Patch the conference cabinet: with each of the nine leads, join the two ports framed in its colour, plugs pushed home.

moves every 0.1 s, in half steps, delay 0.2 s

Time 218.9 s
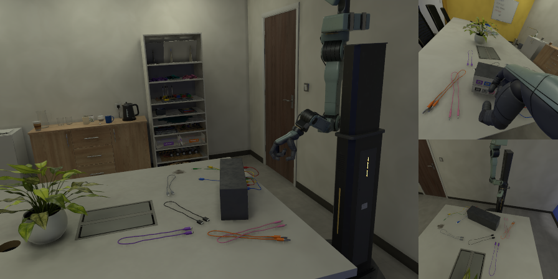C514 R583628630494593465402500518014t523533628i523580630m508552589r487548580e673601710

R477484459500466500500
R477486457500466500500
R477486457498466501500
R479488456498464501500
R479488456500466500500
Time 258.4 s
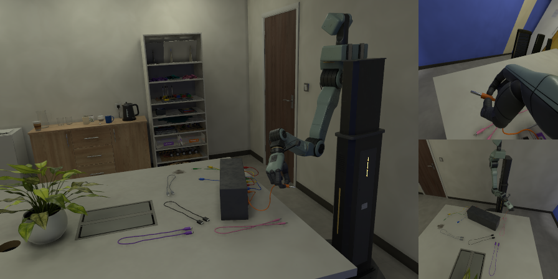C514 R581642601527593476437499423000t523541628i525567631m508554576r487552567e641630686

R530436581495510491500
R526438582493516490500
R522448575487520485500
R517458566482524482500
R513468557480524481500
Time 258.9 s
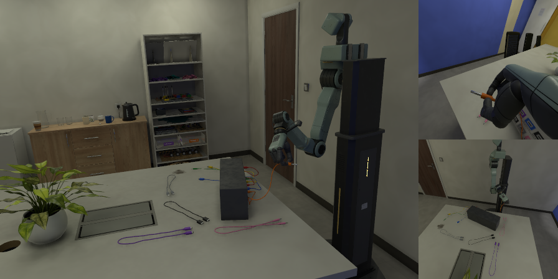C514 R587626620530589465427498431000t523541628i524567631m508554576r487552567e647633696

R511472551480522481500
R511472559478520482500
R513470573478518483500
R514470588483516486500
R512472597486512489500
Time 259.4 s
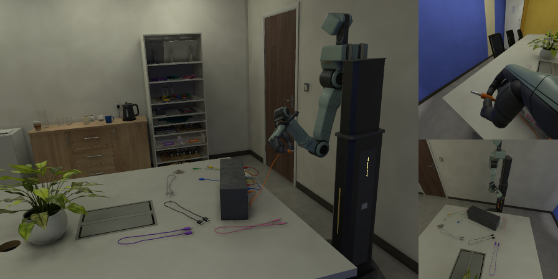C514 R591617636533574442414498449000t523541628i524567631m508554576r487552567e656637706

R509480595485512492500
R508490589481514491500
R505500580476518490500
R503510572474520489500
R501522573476518488500
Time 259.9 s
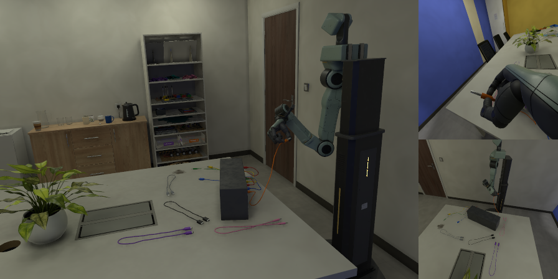C514 R593612660529559425407498463000t523541628i525567631m508554576r487552567e669638712

R497536580480518487500
R491548588484516488500
R489556591492512488500
R489556583499512484500
R488552570502516479500
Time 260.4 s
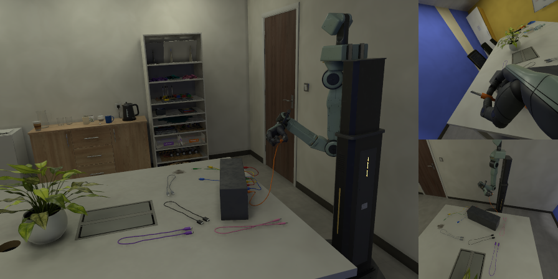C514 R592623685520541411402505480000t523541628i525567631m508554576r487552567e679638709

R487544554505520474500
R489536539510520470500
R490530530515522473500
R491526526518522476500
R490526524521522479500
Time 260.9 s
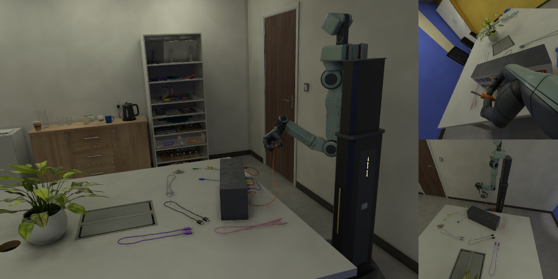C514 R588633697513544411404529500000t523541628i525567631m508554576r487552567e678638709

R490526522524520482500
R489524518528520488500
R489524518530520489500
R490522515530522489500
R489520514528524490500
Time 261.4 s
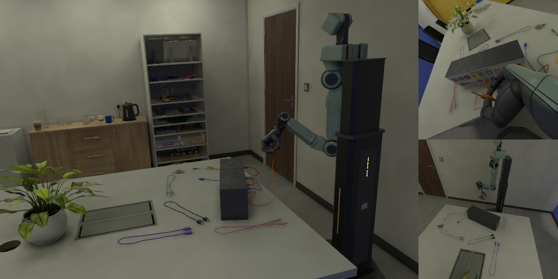C514 R585640703505561421411539525000t523541628i525567631m508554576r487552567e679638709

R489520512524524489500
R491520511522526489500
R490520509522528491500
R492518507522530491500
R492518507522530496500
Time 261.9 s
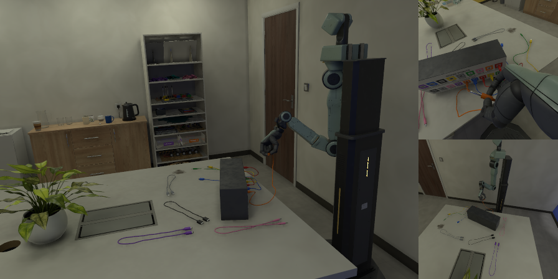C514 R582647707494577437425539554000t523541628i525567631m508554576r487552567e681638709

R490518507521530500500
R492516507520530503500t502512494i502489494
R492516507520532504500i502490494
R491518505521532506500t502510495i502491495
R490518503519530507500t502509496i502492496
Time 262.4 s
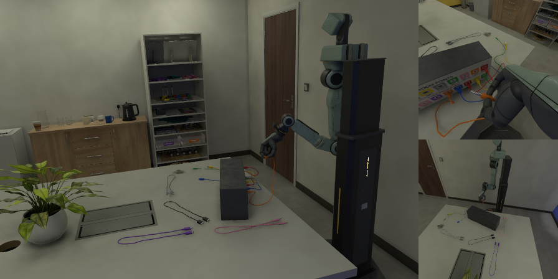C514 R579652710479588457446526580000t523541628i525567631m508554576r487552567e686638711

R489518505517530509500t501506497i501495497m500500499
R489520505517532509500
R487524506516532506500
R481528508514534504500i501494497
R475532507511534503500t501508497i501492496m500500501
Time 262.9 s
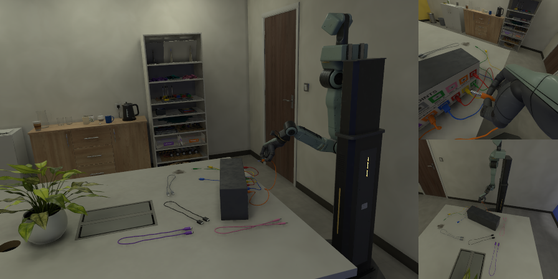C514 R575658712463591482472508596001t524541628i524568631m508554575r487552567e686638714

R471538509508534500500t502509496i502491495
R467542510505534494500t502511495i502490494
R465544508502532493500t502512495i502489494
R471536507501524496500t501513494i502488494
R479526506501516496500
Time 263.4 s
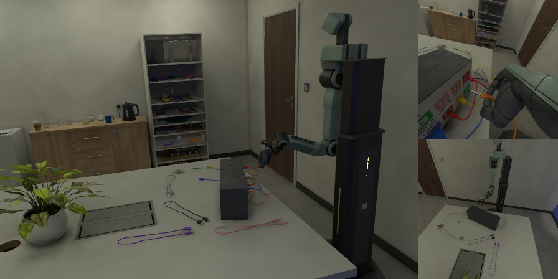C514 R567669715461592501504501600000t524542628i525567631m508554576r487552567e671638710

R488514503499510496500
R494506502499506498500t502510496i502490495
Rt501506497i501494497m500500499
Rt501505497
R500500500
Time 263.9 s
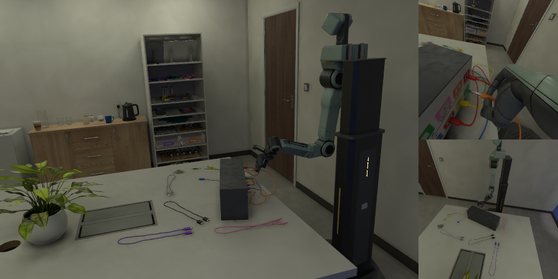C514 R563673716464593505514500599000t523541629i524567631m508554575r487552567e664638708

hold
hold
R492500500500496500500
R481500499500494500500
R473500500500494500500
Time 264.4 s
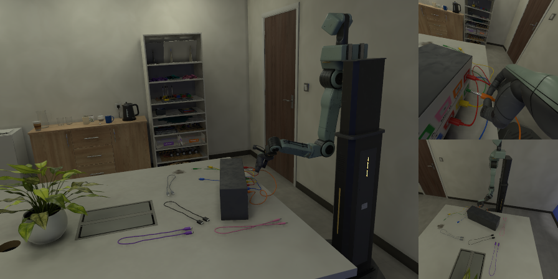C514 R562673716464593504512500599001t524541628i524567631m508554575r487552567e664638708

R471498500500494500500
R480498502
R490500501
hold
hold
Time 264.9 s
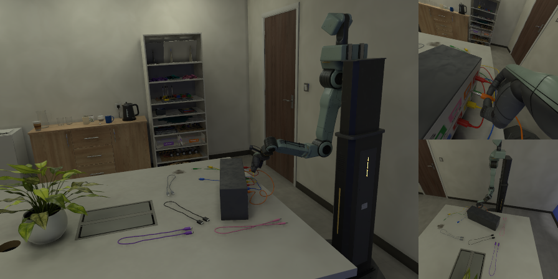C514 R557673716464593503508500600001t524541628i524567631m508554575r487552567e660637707

hold
R498498501499502498500
R496498501499504496500
R494498500499504496500
R494500500
R492500500500502500500
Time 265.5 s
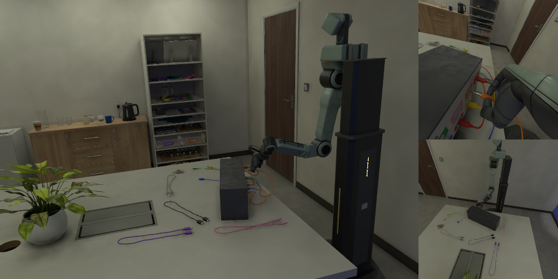C514 R556673716466594503511501599001t524541628i524567631m508554575r487552567e658637707

R492500500
R492500500
R492500500
R494500502
hold
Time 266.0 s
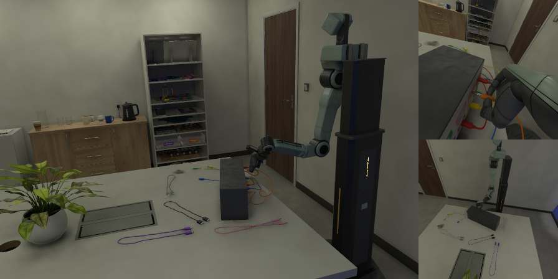C514 R554673717466594503512501599001t523541628i524567631m508554575r487552567e655637706

hold
hold
R496500499t502510496i502491495m500500502r500499501
R491500498t502514494i502488493
R490498501498502501500m500500501
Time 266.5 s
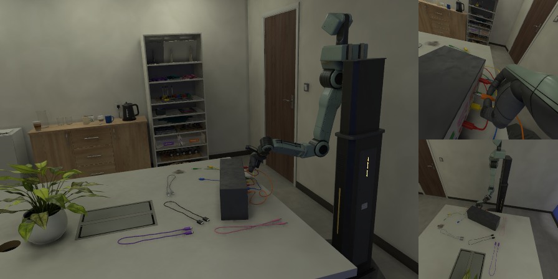C514 R553673717466594503511501599001t523541628i525567631m508554575r487552568e655636706

R490498501t503516493i503486492r500500499
R487500500498504501500t504519491i504483490
R485500500t504521489i504480488
R484500501t505524486i505478485m500500499
R488500501500502500500t506527484i506476483
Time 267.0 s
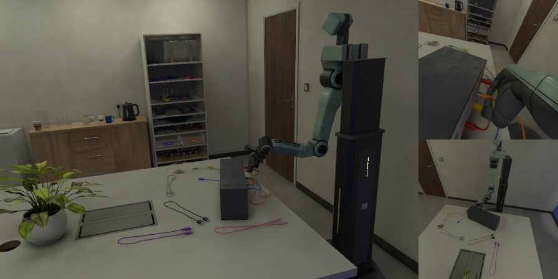C514 R551672716465594503514502599000t522542629i525567631m508554576r487551567e652636705

R488498501498504501500t506529482i506474481
R485500500
R482500501
R482500503
R480500502t505528482i506473480
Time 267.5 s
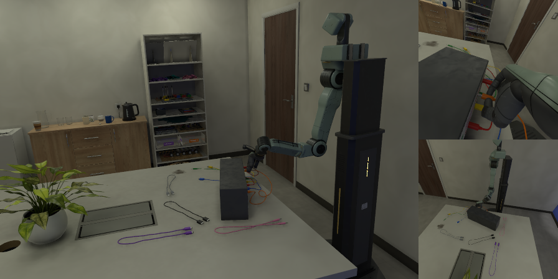C514 R550673716466594503515503599000t521542628i525567631m508554576r487551567e650635705

R478500502
R478500502
R478500502
R478500502
R480500502
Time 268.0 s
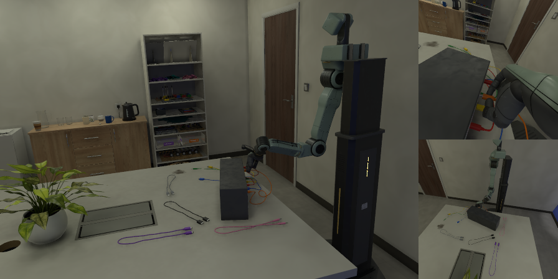C514 R548673717466594503516503599000t519543628i525567631m508554576r487551567e649635705

hold
hold
R486500502
hold
hold
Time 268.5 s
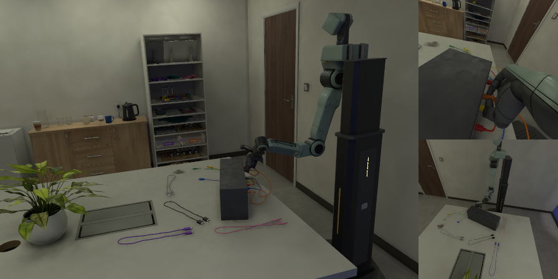C514 R547672717466594503516503599000t519543628i525567631m508554576r487551567e648635705

R484500503
hold
R484500503
R486500502
R494500502
R501500502t505521488i504479486
R500502500t501508496i501492496
R501500498t499500500i499500500
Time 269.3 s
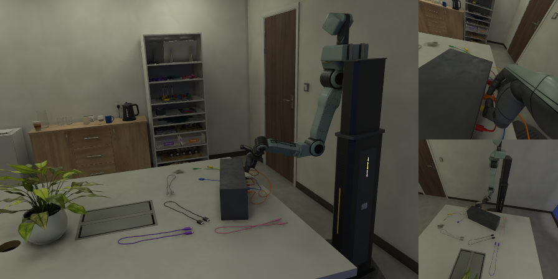C514 R547672717465594503516503599000t520542628i525567631m508554576r487551567e648635705

R505490496t500499500i500501500
R513480494
R526466484500496500500t500499499i500500499
R540458472500490500500t500497500i500502499
R548470457501480498500t501496500i499506500m500499505r500498504
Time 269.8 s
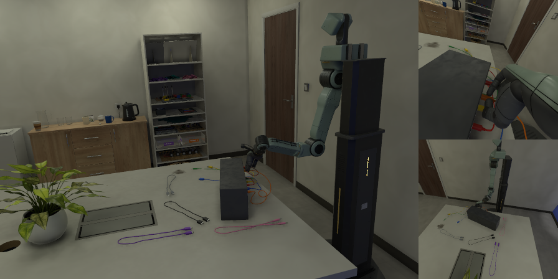C514 R549669716466594503515503599001t520541628i525569632m508554576r487551567e650635705

R551486445501470498500m500498508r500497507
R546494443499466498500t502499500m500499510r500498509
R538498445499464498500m499500507r500499507
R533502450499464498500t501497500i499504499m499500505r500500505
R530502454500464500500t501495500i499506499m500500503r500500503
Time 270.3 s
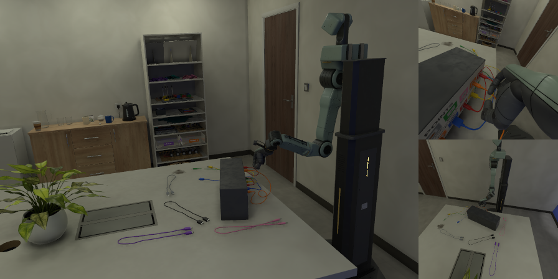C514 R562663702467594495491502600006t521538628i524574631m508552585r487549575e664638707

R526502455500464500500m500500502
R523502458499462498500
R519502459499464498500m500500501
R518502461500464500500
R518502461500464500500
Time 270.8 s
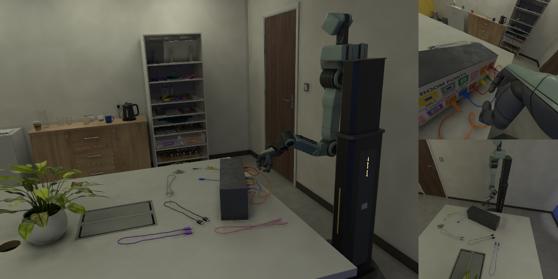C514 R569664688472595485457502590014t522533628i523580630m508552589r487548579e674639711

R516504464500464500500
R514504464500464500500
R512504463499464498500
R510504464499464498500
R511504466500464500500
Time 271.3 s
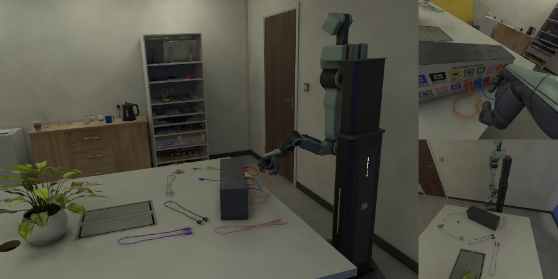C514 R574665677479595477429501570014t522533628i523580630m508552589r487548579e681638715

R509504466500464500500
R509504466500464500500
R507506467500464500500
R505506467500464500500
R504506465500464500500
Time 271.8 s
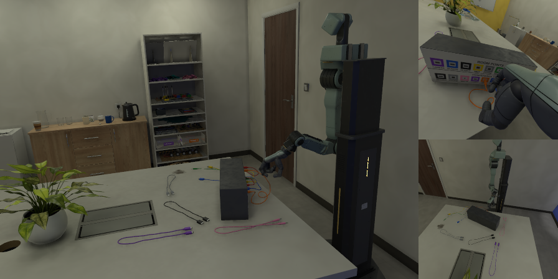C514 R577666666490595472407501538014t522533628i523580630m508552589r487548579e684638717

R504506465500464500500
R502506466500464500500
R502506466500464500500
R500508466500464500500
R500508466500464500500
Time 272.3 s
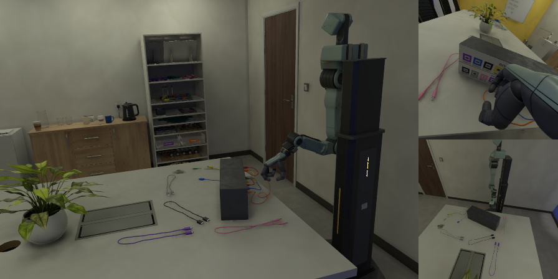C514 R579668657500596471400501503014t522533628i523580630m508552589r487548579e682638715

R499506467500464500500
R498508465501464502500
R497508463501464502500
R497510463500464500500
R496510464500464500500
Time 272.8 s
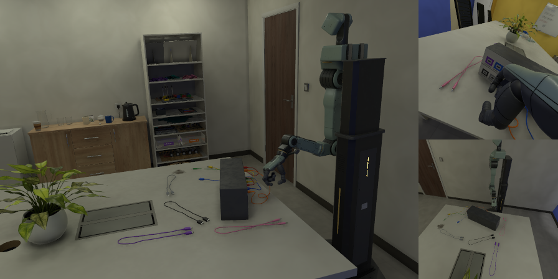C514 R579670647509596474405500469014t522533628i523580630m508552589r487548579e676638712

R494510464500466500500
R494510464500466500500
R493512462500464500500
R491512461501464502500
R490512459501464502500
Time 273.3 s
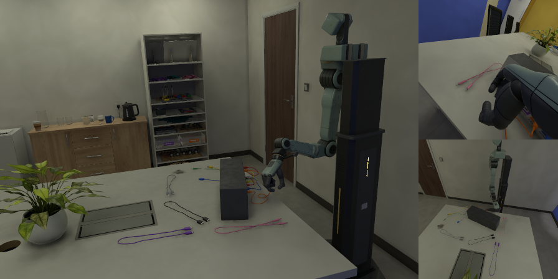C514 R578673638516596479419501441014t522533628i523580630m508552589r487548579e665638707

R489514457500464500500
R487514458498464501500
R485516456499466502500
R482518453501466502500
R481518449500464500500
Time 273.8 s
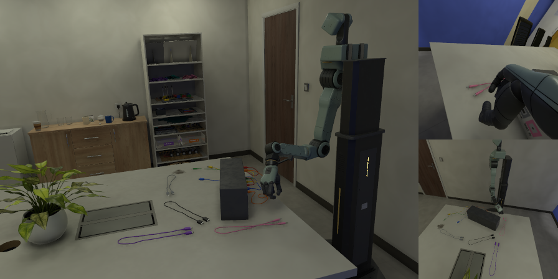C514 R574678625521597486448500415014t522533628i523580630m508552589r487548579e650635699

R476520447500464500500
R474524449499470502500
R473526452499474502500
R477528463501480502500
R482526476501488502500
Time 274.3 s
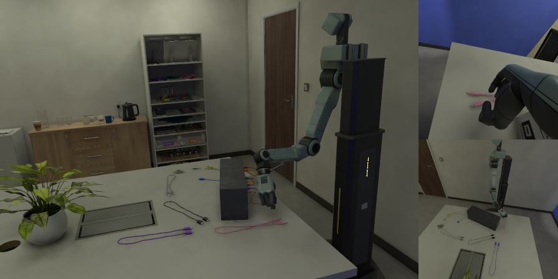C514 R569684612524597494475500403014t522533628i523580630m508552589r487548579e631626687

R490524488498494501500
R496514495
R499506498
R500502500501500502500
hold
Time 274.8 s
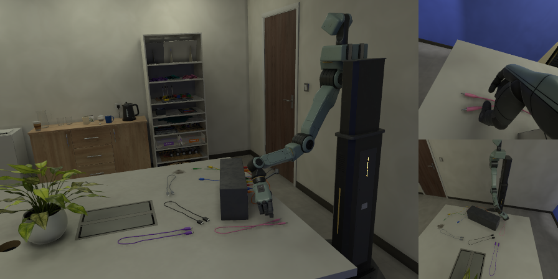C514 R565689607524597495483499401014t522533628i523580630m508552589r487548579e625621683

hold
R510502497
R521506494500498500500t500501500i500499500
R539514491500494500500t500507498i501493498m500500498r500500498
R550518487500492500500t500501500i500499500m500501500r500500501
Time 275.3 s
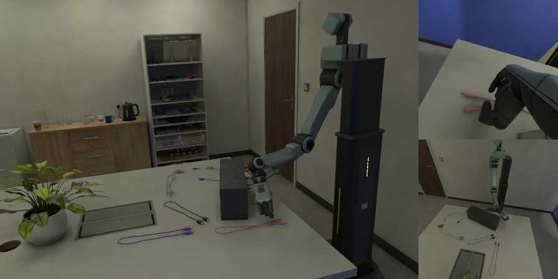C514 R567690607524597496484500401014t522533628i523580630m508552589r487548579e627622683

R550524487500494500500t500506498i501494498m500500498r500500499
R541524490t500498501i500502501m500500501r500500501
R525530495i500501501m500500501
R506532498
R492526500
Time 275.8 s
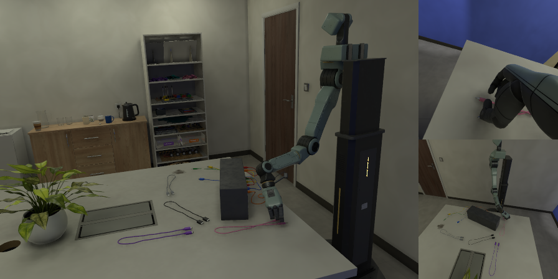C514 R579697604523597497488500401009t522536628i524577630m508552589r487548579e634626684

R485514500
R485504498
R491502498
R496502499
R498500501t499499501
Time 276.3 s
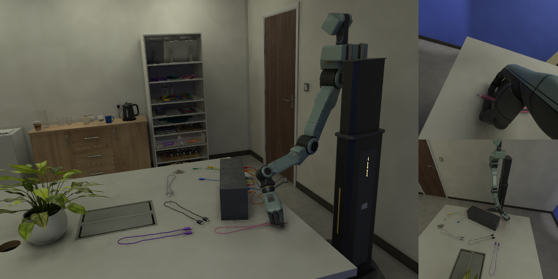C514 R576701604524597497488500401011t523535628i524578630m508553589r487548579e630623682

hold
hold
hold
hold
hold
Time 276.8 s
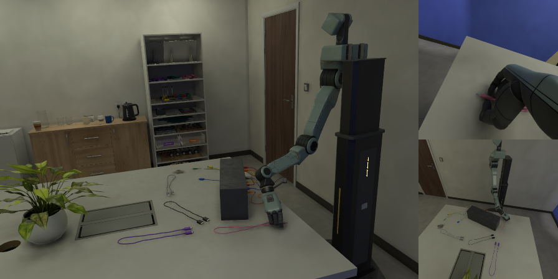C514 R576701604524597497488500401012t522534629i524578630m508553589r487548579e630623682

hold
R500502500
Rt500500499
hold
Rt500502500i500498500
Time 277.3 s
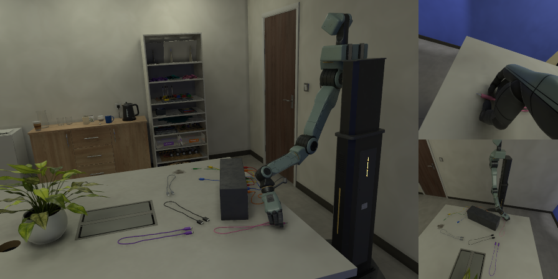C514 R576701604524597497488500401012t522534629i524578630m508553589r487548579e630623682

Rt500505500i500495500
hold
R500502500i501495500
Ri501495500
Rt500501500i501495500
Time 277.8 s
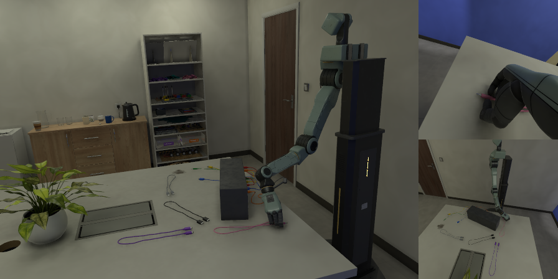C514 R576701604524597497488500401005t522538628i524573631m508553589r487548579e630623682

R500500500t499502500i500495500
Rt499503500i500495500
Rt500504500i501495500
Rt500504500i500496500
Rt500501499i500499499
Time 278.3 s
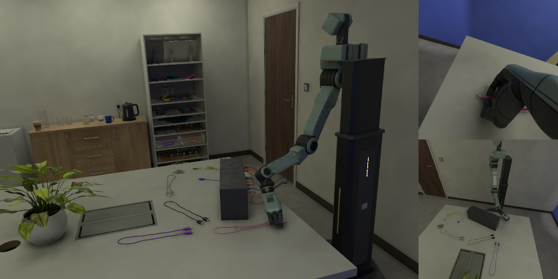C514 R576701604524597497488500401000t522541629i525566631m508553589r487548579e630623682

R500502500t501504498i501497497m500500498r500500498
Ri501496497m500500496r500500496
Rt501506497i501494497
R500502500m500500496r500500496
Rt500507497i501493497m500500496r500500497
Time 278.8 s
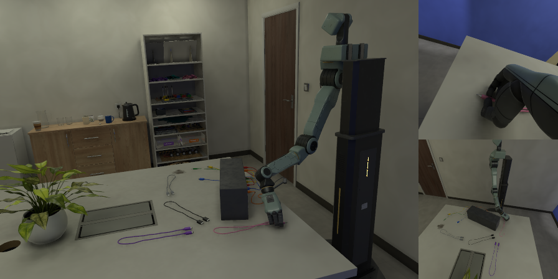C514 R576701604524597497488500401000t523542628i525565631m508553586r487549577e630623682

Rm500500496r500500497
Rt500507497i501493496m500500496r500501497
hold
Rm500500496r500501497
hold
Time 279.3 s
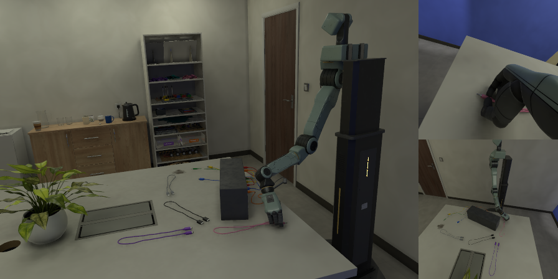C514 R575701604524597497488500401000t523542628i525565631m508553580r487549572e630623682

Rm500501497r500501497
hold
Rt500509496i502491495r500502499
R502496501t500512495i502489494
R504488505t501512494i503488493
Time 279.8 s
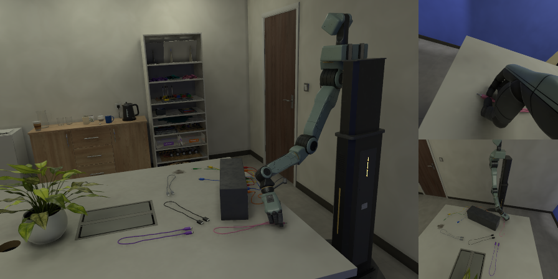C514 R575701604524597497488500401000t523542628i525565631m508554576r487551568e630623682

R502478508t501511495
R503466512499500498500t501507497i502491495m500500499r500500499
R506448519499502496500t500505498i501493496
R508430527499504496500t500506497
R509420537500508492500t500508497i502491495
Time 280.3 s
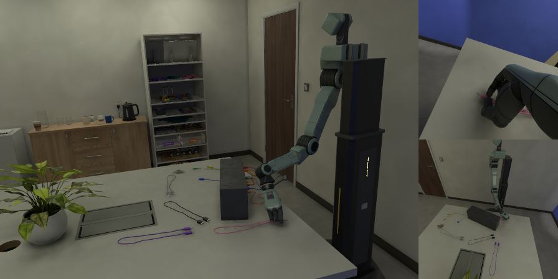C514 R576695606524597496488499401000t522543628i525565631m508554576r487552567e633626685

R511420545498514486500t501509496i502490494
R511438543497520482500t501510495i503489493
R509458537497526482500t501512494i503487492
R505472530495532485500t501513494i501486491
R505482525497534488500
